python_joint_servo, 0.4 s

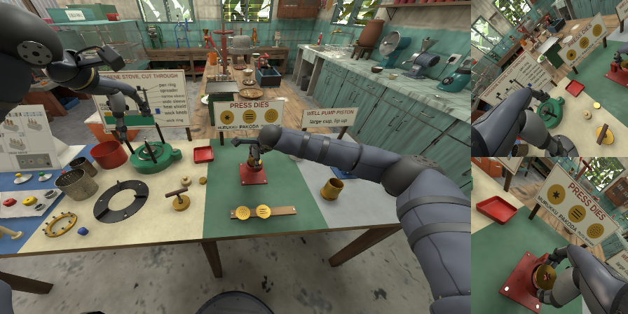R joints 82 25 -88 92 49 -71 64, 619 -41 107, 1 -1 -100, 99 15 1, 50, tips 15 13 124, 24 77 125, 6 78 125, -10 43 56, -22 42 51. L joints 93 66 -56 115 79 -98 44, 488 304 346, 0 0 -100, -100 0 0, 96, tips 15 12 123, 24 -105 124, 6 -106 125, -10 -40 66, -21 -39 60. Torso joints 631. Base. Camera 133 6 568, 73 5 -68, 7 -100 0
right.servo_j([1.439, 0.437, -1.543, 1.601, 0.863, -1.231, 1.125])
right.gripper.move(0.050)
right.move_thumb(0.015, 0.013, 0.124)
right.move_index(0.024, 0.077, 0.125)
right.move_middle(0.006, 0.078, 0.125)
right.move_ring(-0.010, 0.043, 0.056)
right.move_little(-0.022, 0.042, 0.051)
left.servo_j([1.628, 1.151, -0.982, 2.007, 1.380, -1.704, 0.774])
left.gripper.move(0.096)
left.move_thumb(0.015, 0.012, 0.123)
left.move_index(0.024, -0.105, 0.124)
left.move_middle(0.006, -0.106, 0.125)
left.move_ring(-0.010, -0.040, 0.066)
left.move_little(-0.021, -0.039, 0.060)
torso.move(0.631)
base.move(0.000, 0.000, 0.000)

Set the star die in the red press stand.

right.servo_j([1.430, 0.431, -1.548, 1.590, 0.853, -1.223, 1.124])
right.gripper.move(0.035)
right.move_thumb(0.016, 0.023, 0.123)
right.move_index(0.024, 0.072, 0.125)
right.move_middle(0.006, 0.073, 0.124)
right.move_ring(-0.011, 0.043, 0.056)
left.servo_j([1.627, 1.150, -0.982, 2.005, 1.379, -1.703, 0.773])
left.move_index(0.024, -0.106, 0.124)
left.move_middle(0.005, -0.106, 0.125)
